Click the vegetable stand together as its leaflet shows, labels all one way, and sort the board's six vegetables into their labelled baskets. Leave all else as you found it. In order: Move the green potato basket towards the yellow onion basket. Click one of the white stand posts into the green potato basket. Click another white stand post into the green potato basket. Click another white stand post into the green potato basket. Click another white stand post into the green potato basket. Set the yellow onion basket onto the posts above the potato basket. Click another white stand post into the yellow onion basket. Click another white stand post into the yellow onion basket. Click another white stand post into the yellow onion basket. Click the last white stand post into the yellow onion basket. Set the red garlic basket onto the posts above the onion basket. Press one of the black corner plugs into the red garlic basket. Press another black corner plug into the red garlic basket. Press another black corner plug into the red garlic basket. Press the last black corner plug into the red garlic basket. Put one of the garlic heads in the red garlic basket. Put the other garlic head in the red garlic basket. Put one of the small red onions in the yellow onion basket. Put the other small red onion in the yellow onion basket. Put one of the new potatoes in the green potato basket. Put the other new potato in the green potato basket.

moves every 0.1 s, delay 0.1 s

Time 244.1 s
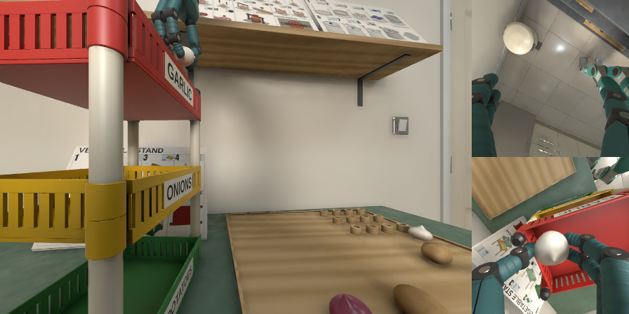C500 R463456325501600500471500404033t500476644i512525646m488526646e527426298 L375496171500600500581500558126t500575645i512426647m488426647e417454111 E464500

R479535490
R495539498
R501534501e513504510
R501526500500500501500e511504508
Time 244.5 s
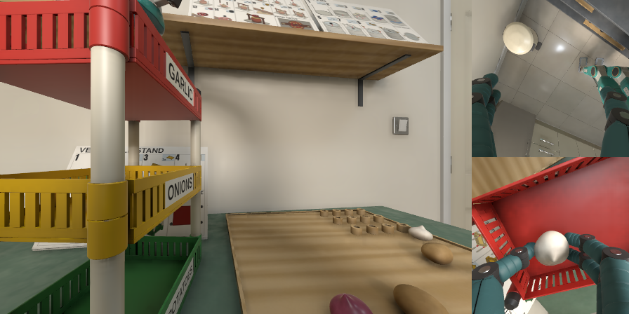C500 R457469322501600500471500404033t500476644i512525646m488526646e527429301 L375496171500600500581500558126t500575645i512426647m488426647e417454111 E464500

R500518499e508505507
R500509499e505500502
R501508501t500526490m500477492e501502502
hold
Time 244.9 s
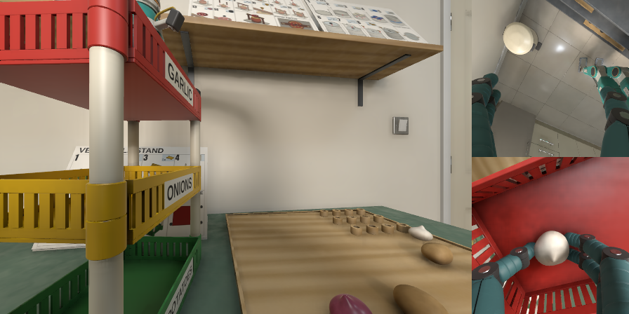C500 R457476322500600500470500404032t500476644i512525646m488525646e529430303 L375496172500600500581500558126t500575645i512426647m488426647e417454111 E464500

hold
hold
Rt500513496i500488497m500488497
Rt500500499i500499500m500499500
Rt500499500i500501500m500501500
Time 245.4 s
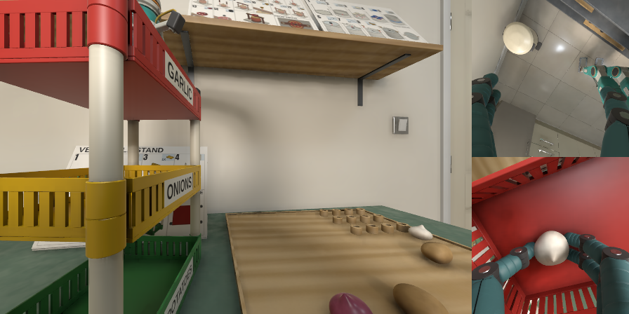C500 R458476322500600500470500404034t500474645i512525646m488526646e529430303 L375495171500600500581500558126t500575645i512426647m488426647e417454111 E464500

Rt500498500i500503500m500503500
Rt500498500i500504500m500504500
Rt500493500i500508500m500508500
Rt500488500i500512500m500511500
